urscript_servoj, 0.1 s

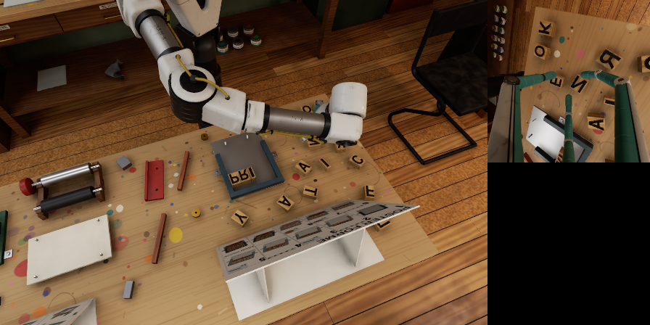R joints 77 20 -92 63 -73 84 -103, 522 35 62, -34 26 -90, 72 -54 -43, 59, tips 0 -36 199, 31 18 199, -31 18 199. Torso joints 428. Base. Camera 821 -553 839, -41 36 -84, 70 72 -3
servoj([1.3521, 0.3499, -1.6044, 1.1055, -1.2773, 1.4612, -1.7897])
rq_move(169)
set_thumb([0.000, -0.036, 0.199])
set_index([0.031, 0.018, 0.199])
set_middle([-0.031, 0.018, 0.199])
set_torso([0.428])
set_base([0.000, 0.000, 0.0000])

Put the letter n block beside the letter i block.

servoj([1.3484, 0.3493, -1.6066, 1.1063, -1.2845, 1.4534, -1.7987])
set_thumb([0.000, -0.035, 0.199])
set_middle([-0.030, 0.018, 0.199])
set_base([0.000, 0.000, -0.0002])
